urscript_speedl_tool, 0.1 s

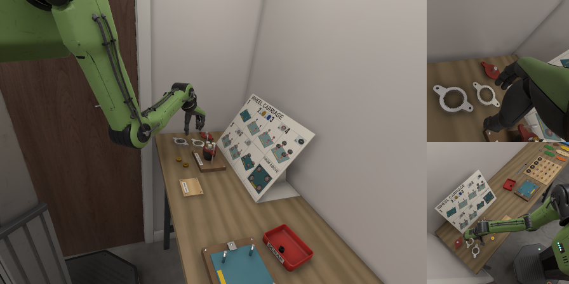R -40 434 901, 0 100 0, 57 0 82, 66, tips 15 7 124, 24 88 125, 6 88 125, -10 40 66. Base. Camera 533, 6 47 88, 99 -12 0

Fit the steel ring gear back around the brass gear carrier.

speedl(in_tool([0.081, 0.008, 0.055, 0.01, 0.00, -0.19]), a=5)
rq_move(78)
set_thumb([0.000, 0.000, 0.000])
set_index([0.000, 0.000, 0.000])
set_middle([0.000, 0.000, 0.000])
set_ring([0.000, 0.000, 0.000])
set_base([0.000, 0.000, 0.00])
